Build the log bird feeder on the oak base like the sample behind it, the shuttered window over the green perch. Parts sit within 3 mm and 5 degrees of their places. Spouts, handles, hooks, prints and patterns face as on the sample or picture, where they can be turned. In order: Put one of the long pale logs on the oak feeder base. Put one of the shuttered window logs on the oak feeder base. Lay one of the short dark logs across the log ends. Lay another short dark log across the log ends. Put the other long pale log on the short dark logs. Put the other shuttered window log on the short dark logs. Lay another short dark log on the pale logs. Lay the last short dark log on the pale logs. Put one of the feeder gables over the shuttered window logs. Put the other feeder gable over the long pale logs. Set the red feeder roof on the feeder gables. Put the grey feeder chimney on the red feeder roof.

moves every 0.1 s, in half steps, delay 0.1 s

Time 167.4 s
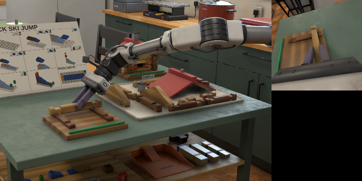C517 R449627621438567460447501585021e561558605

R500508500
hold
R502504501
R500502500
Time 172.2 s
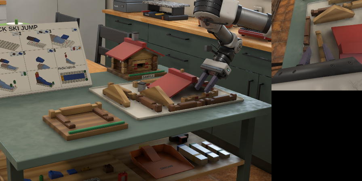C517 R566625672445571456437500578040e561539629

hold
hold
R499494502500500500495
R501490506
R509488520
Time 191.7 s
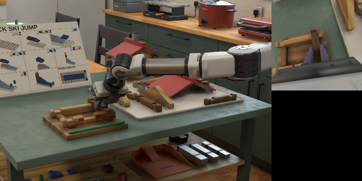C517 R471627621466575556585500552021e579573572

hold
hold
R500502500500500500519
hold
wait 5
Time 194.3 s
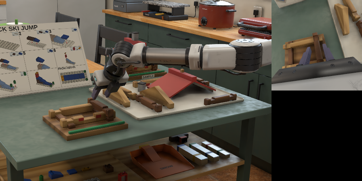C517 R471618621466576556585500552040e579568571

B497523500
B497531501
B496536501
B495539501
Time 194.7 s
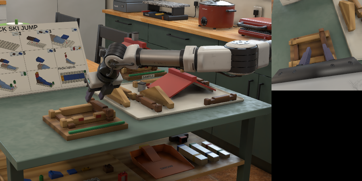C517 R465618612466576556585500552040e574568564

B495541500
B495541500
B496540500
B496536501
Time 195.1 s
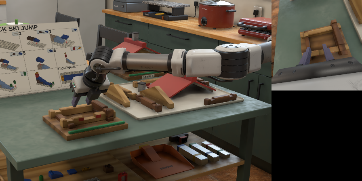C517 R455618598466576556585500552040e565568550

B497531501
B497524500
B498516500
B499508500
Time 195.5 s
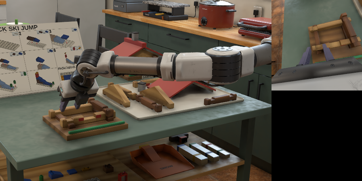C517 R448618588466575556585500552040e557568539

hold
hold
hold
hold
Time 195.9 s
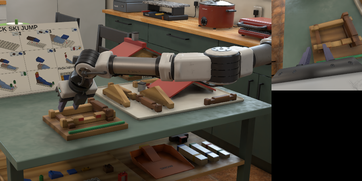C517 R448618588466576556585500552040e556568538

R500498500
R502494504
R513486513
R524482525
R545484545502502501500
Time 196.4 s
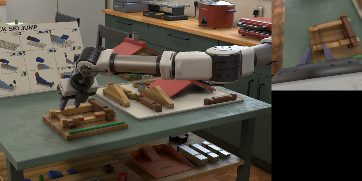C517 R450615590466576556585500553040e557566536

R562490563
R576494574
R582498580502502501500
R584500584
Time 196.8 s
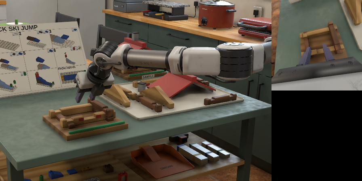C517 R462614602465575557585500552040e562563531

R584500584503502502500
R584500584
R584500584504502500500
R584502584
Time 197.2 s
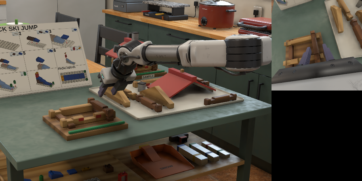C517 R479614619465573558586501551040e567557527

R582504583
R584512584502502501500
R582518583
R582524583504502500500
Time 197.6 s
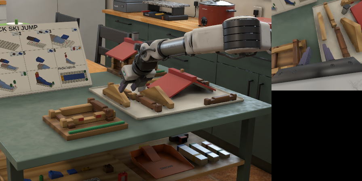C517 R495615636465572559586501550040e566547530

R577530580
R569532570
R554532556502500501500
R534526536
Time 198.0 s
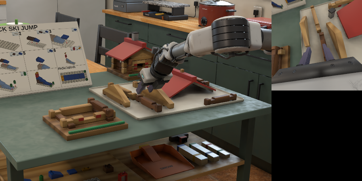C517 R510621651465571561587500550040e560547535

R519520519
R506512506
R502506501
hold
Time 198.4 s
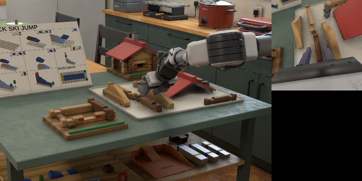C517 R514625655465571561587500550040e558556536

hold
R498506499500502500500
R498512499
R497520501
R497526501
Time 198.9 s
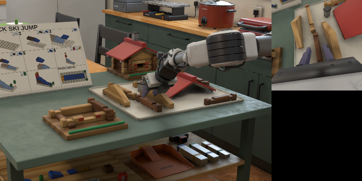C517 R514626655465571562587500549040e557557536

R498530499
R498530499
R500524500
R500516500
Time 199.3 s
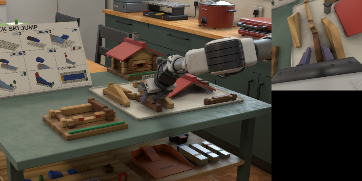C517 R513631655465571562587500549040e557562536

hold
hold
R500500500
R500500500500500500460
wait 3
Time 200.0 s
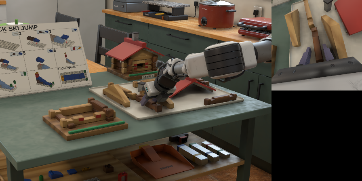C517 R513634655465571562587500549040e557564536

hold
hold
hold
hold
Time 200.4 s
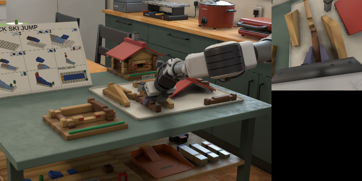C517 R513633655465571562587500549021e557564536

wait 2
R500498500
R500492500
R500478500e499470502
R497464498e500458504
R486446491
R474434481
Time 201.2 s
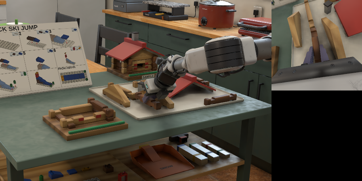C517 R513630655465571561587500549021e557559536

R453430465
R433436453
R414448441500498500500
R408462437
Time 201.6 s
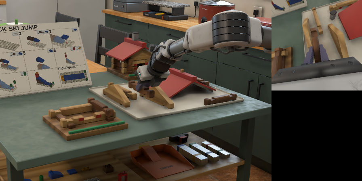C517 R504617648465571561587500549021e560542536

R405480433
R405492430
R405498430500498500500
R404500432
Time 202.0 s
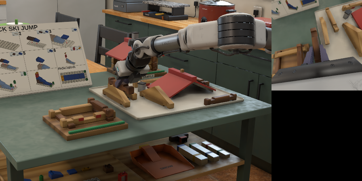C517 R485611635465571561587500550021e563547533

R404500432
R405502433
R405500433502498501500
R405502433
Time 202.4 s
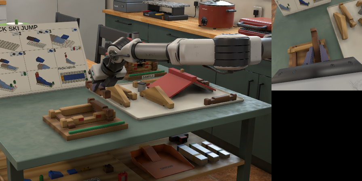C517 R466611621465571561586499550021e560559533

R407506434499498502500
R412510437
R429516448
R448522462500498500500
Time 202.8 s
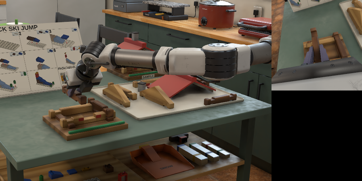C517 R448613608465571561586499551021e553566541

R471528479
R485528490
R497524498
R498516499
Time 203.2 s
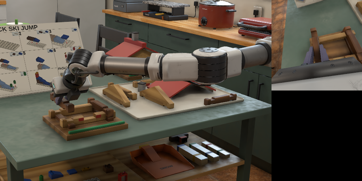C517 R440618602464571561586499551021e549571547

R501510498
hold
R500502500
hold
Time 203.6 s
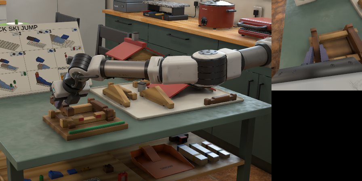C517 R440620602464571561586499551021e549572547

hold
hold
R502506501
R503512502500498500500
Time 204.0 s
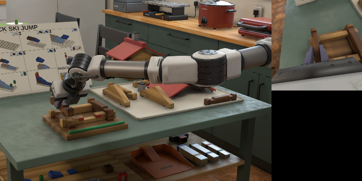C517 R440620602464571561586499551021e549572547

R504518500
R503516499
R500514500
R499512502
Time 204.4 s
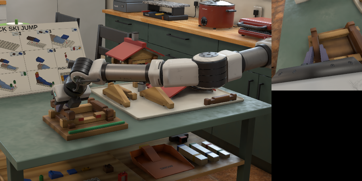C517 R441624602463571561585499552021e550573546

R500510500
R500510500
R500510500
R500510500
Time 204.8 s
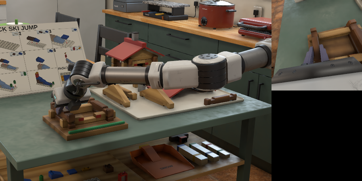C517 R441626602464571561585499552021e550575547

R500506500
R500504500
hold
hold
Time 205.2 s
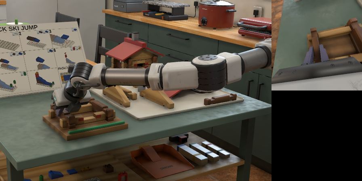C517 R441627602463571561585500552021e550576547

hold
hold
R500500500500500500519
hold
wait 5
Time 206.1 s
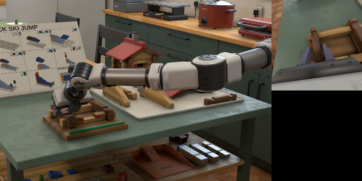C517 R441627602463571561585500552040e550576547

hold
R500498500
R500490500
R500474500
R502454504
R509430515
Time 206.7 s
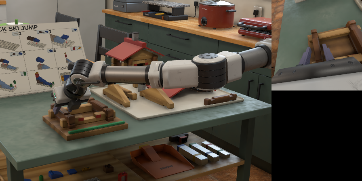C517 R441624602463571561585499552040e550574547

R517414530
R528412549
R539418565498500499500
R548430578
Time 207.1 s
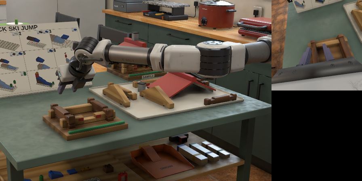C517 R445607610463571560585500552040e551565544

R553442588498500499500
R556462595498500499500
R560476600498500499500e500442512
R560490602498500499500
